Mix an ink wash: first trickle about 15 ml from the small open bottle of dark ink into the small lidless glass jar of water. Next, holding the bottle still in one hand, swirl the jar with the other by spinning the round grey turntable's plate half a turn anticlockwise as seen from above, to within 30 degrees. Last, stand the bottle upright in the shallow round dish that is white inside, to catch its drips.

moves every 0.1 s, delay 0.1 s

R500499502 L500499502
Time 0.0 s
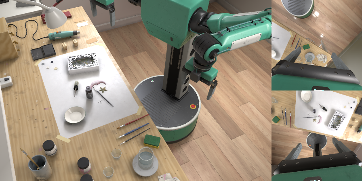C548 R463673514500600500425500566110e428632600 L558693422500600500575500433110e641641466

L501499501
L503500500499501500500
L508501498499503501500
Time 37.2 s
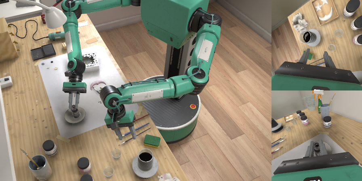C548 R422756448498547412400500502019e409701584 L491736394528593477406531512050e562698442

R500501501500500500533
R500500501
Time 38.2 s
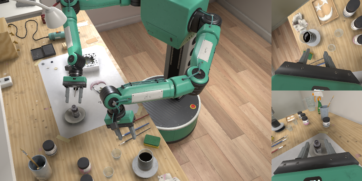C548 R422750457498547412400500502052e405694595 L491736394528593477406531512050e562699442

R501466525
R502469520
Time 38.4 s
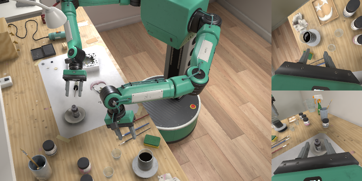C548 R422741464498547412400500502052e404689600 L491736394528593477406531512050e562699442

R501475514
R501482509
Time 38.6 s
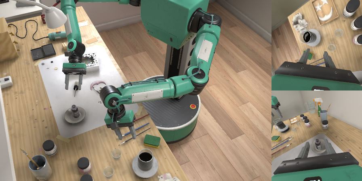C548 R422737467498547412400500502052e404684604 L491736394528593477406531512050e562699442

R501490504
hold
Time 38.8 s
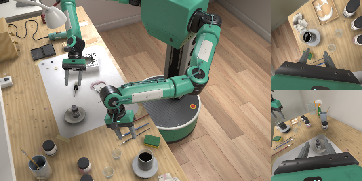C548 R422733468498547412400500502052e404682605 L491736394528593477406531512050e562699442

R501500501
hold
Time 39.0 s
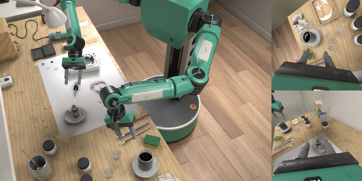C548 R422733468498547412400500502052e404682605 L491736394528593477406531512050e562699442

hold
hold
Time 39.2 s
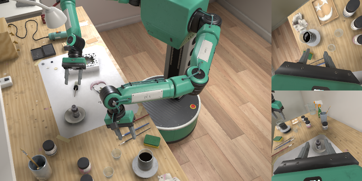C548 R422733468498547412400500502052e404682605 L491736394528593477406531512050e562699442

hold
hold
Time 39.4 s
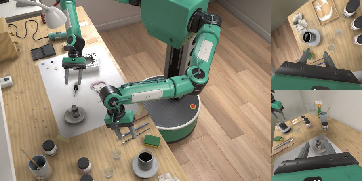C548 R422733468498547412400500502052e404682605 L491736394528593477406531512050e562699442

hold
hold
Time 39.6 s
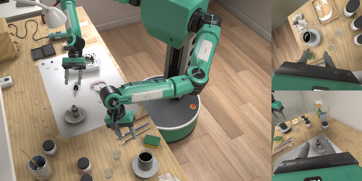C548 R422733468498547412400500502052e404682605 L491736394528593477406531512050e562699442

hold
hold
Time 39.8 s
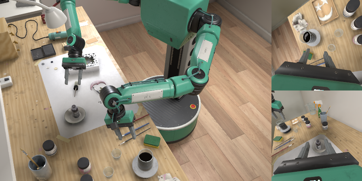C548 R422733468498547412400500502052e404682605 L491736394528593477406531512050e562699442

hold
hold
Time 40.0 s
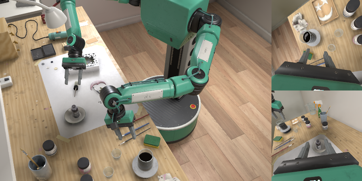C548 R422733468498547412400500502052e404682605 L491736394528593477406531512050e562699442

hold
hold
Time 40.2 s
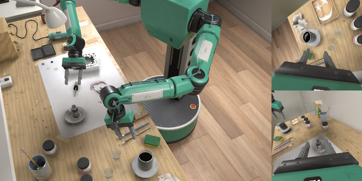C548 R422733468498547412400500502052e404682605 L491736394528593477406531512050e562699442

hold
hold
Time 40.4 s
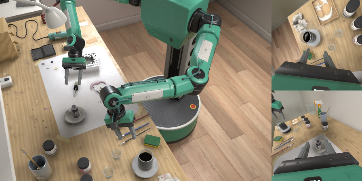C548 R422733468498547412400500502052e404682605 L491736394528593477406531512050e562699442

done
